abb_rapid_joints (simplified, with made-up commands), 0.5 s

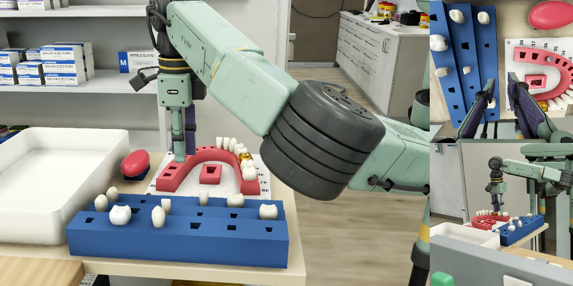R joints -34 109 69 103 66 105 -58, 642 -166 115, 0 -1 -100, -30 -96 1, 24. Torso joints 617. Base. Camera 684 502 402, -14 -91 -38, -99 16 -1
MoveAbsJ [-33.8,108.6,69.3,102.7,66.3,104.6,-58.3], v10, fine, tool0;
g_MoveTo 23.8;
Set_torso [617.3];
Set_base [0.0,0.0,0.0];

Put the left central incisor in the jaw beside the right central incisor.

MoveAbsJ [-43.5,107.4,73.3,102.4,68.9,101.6,-48.1], v200, fine, tool0;
Set_torso [618.2];
Set_base [-0.1,0.1,0.0];
